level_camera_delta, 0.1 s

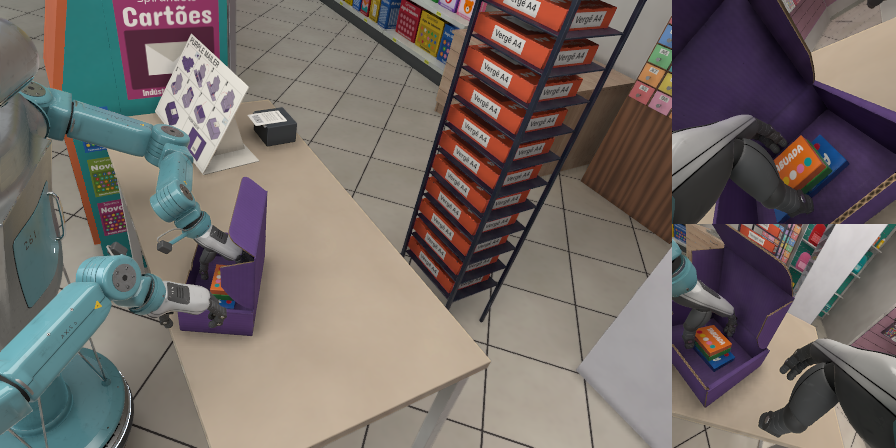R -176 753 579, -4 98 20, 97 -1 24, 62, tips 15 9 124, 21 85 125, 4 85 125. L -147 844 779, 0 100 0, -100 0 0, 76, tips 16 -1 125, 21 -92 126, 4 -93 126. Base. Camera 897, 8 64 76, 99 -13 0

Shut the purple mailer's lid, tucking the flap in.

R500500500500500500501t500500500i500500500m500500500 L500499500500500500503t499502500i500499500m500499500 B500500500
